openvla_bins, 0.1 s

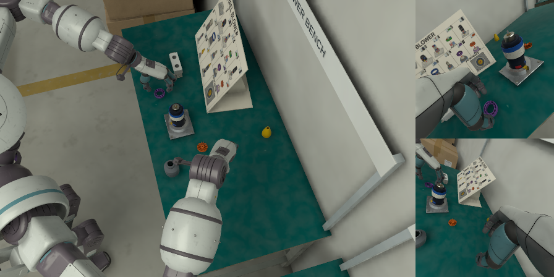R 43 89 1239, 2 46 89, 47 -79 40, 57, tips 21 19 153, 30 96 154, 6 96 155. L -203 -210 1563, 1 46 89, -100 7 -2, 60, tips 22 -18 153, 30 -98 155, 6 -99 155. Base. Camera 1340, -2 -46 -89

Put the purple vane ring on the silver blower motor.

128 128 128 128 128 128 122 128 128 128 128 128 128 128 128 128 128 131 134 128 128 128 107 128 127 128 128 129 128 128 129 128 128 128 128
